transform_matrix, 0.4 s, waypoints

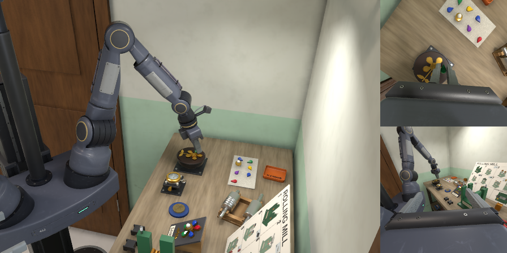R 381 -184 277, -7 100 -7, 100 7 -1, 110. L 238 533 103, 13 27 -95, 93 -36 3, 15. Camera 1036 -245 876, -63 58 -52, 67 74 2
right matrix: 0.008 0.998 -0.068 0.381 0.070 0.067 0.995 -0.184 0.998 -0.013 -0.069 0.277; gripper: 0.110
left matrix: 0.339 0.931 0.135 0.238 0.892 -0.364 0.267 0.533 0.297 0.030 -0.954 0.103; gripper: 0.015

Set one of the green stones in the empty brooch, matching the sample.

right matrix: 0.008 0.998 -0.067 0.381 0.069 0.066 0.995 -0.185 0.998 -0.012 -0.069 0.277
left matrix: 0.338 0.937 0.091 0.204 0.908 -0.350 0.230 0.517 0.247 0.005 -0.969 0.101; gripper: 0.012
